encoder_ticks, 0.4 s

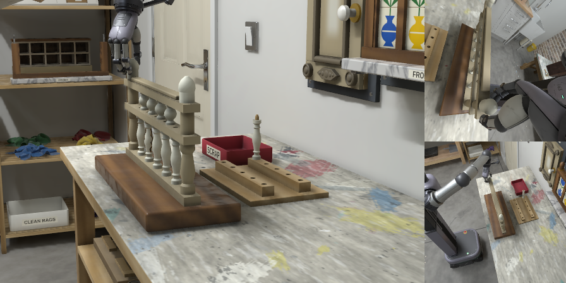R joints 114 2 69 59 123 105 6, 514 40 242, 21 23 -95, -66 -69 -32, 37, tips 13 15 104, 20 64 105, 6 64 105, -8 34 55. Torso joints 827. Base. Camera 166 -1393 364, 34 92 -20, 94 -35 0
3344,2070,2836,2724,3444,3241,2115,37,13,15,104,20,64,105,6,64,105,-8,34,55,827,0,0,2048

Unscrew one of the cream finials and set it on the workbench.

3339,2095,2811,2689,3616,3132,2770,37,12,15,104,20,65,105,6,64,105,-8,33,54,827,0,0,2048
